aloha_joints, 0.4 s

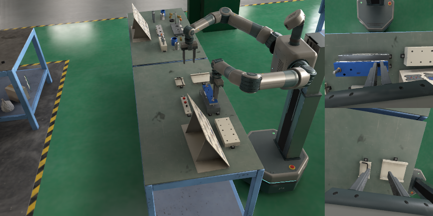R joints 113 43 -118 80 -72 82 -61, 691 -359 163, 0 0 -100, -100 -5 0, 67. L joints 104 24 -104 105 -80 79 -92, 570 66 115, 0 0 -100, -17 98 0, 12. Torso joints 680. Base. Camera 1010 1671 1360, -3 -78 -63, -100 8 -5
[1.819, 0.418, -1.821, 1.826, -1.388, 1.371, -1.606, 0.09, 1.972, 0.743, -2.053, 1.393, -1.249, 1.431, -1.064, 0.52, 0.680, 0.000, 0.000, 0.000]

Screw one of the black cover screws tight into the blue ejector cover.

[1.817, 0.417, -1.820, 1.823, -1.389, 1.373, -1.663, 0.00, 1.972, 0.742, -2.053, 1.392, -1.248, 1.431, -1.065, 0.52, 0.680, 0.000, 0.000, 0.000]
